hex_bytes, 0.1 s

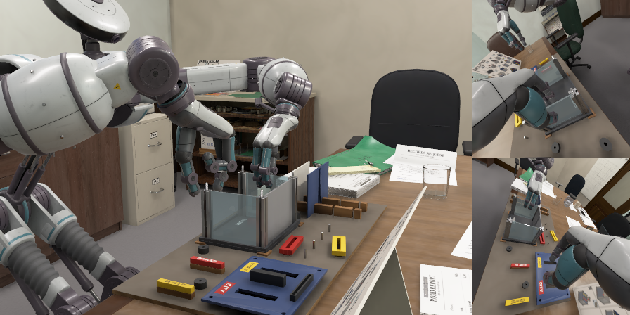R -58 259 963, -1 100 0, 81 1 59, 17, tips 22 32 153, 23 84 155, 9 54 92. L 75 348 1334, -3 100 -3, 42 4 91, 18, tips 21 -39 153, 34 -78 154, 9 -78 155. Base. Camera 1223, 0 21 98, 100 1 0

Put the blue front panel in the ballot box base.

800800800800800800DBA8008008008008008008008008008017FC79A800800800D8D800800800800800800800800800800800800
